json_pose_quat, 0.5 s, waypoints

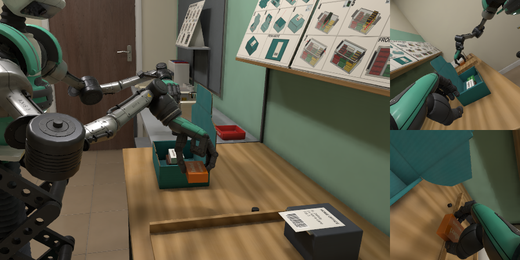R 516 -256 120, -3 -37 -93, 100 -10 1, 44, tips 15 19 124, 23 78 125, 6 79 125, -10 42 56, -22 42 51. L 526 277 171, -2 -50 -87, -7 87 -50, 21, tips 15 -29 124, 21 -65 125, 4 -65 125, -13 -66 122, -28 -67 109. Base. Camera 313 -1041 459, 24 93 -28, 97 -24 3
{"right": {"position": [0.516, -0.256, 0.120], "rotation": [0.131, 0.727, 0.660, -0.139], "gripper": 0.044, "thumb": [0.015, 0.019, 0.124], "index": [0.023, 0.078, 0.125], "middle": [0.006, 0.079, 0.125], "ring": [-0.010, 0.042, 0.056], "little": [-0.022, 0.042, 0.051]}, "left": {"position": [0.526, 0.277, 0.171], "rotation": [0.018, 0.029, -0.966, 0.257], "gripper": 0.021, "thumb": [0.015, -0.029, 0.124], "index": [0.021, -0.065, 0.125], "middle": [0.004, -0.065, 0.125], "ring": [-0.013, -0.066, 0.122], "little": [-0.028, -0.067, 0.109]}, "base": [0.000, 0.000, 0.000]}

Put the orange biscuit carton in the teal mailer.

{"right": {"position": [0.519, -0.048, 0.104], "rotation": [0.133, 0.709, 0.678, -0.141], "gripper": 0.030, "thumb": [0.016, 0.041, 0.119], "index": [0.023, 0.066, 0.123], "middle": [0.005, 0.068, 0.123]}, "left": {"index": [0.021, -0.064, 0.125], "little": [-0.027, -0.067, 0.109]}}
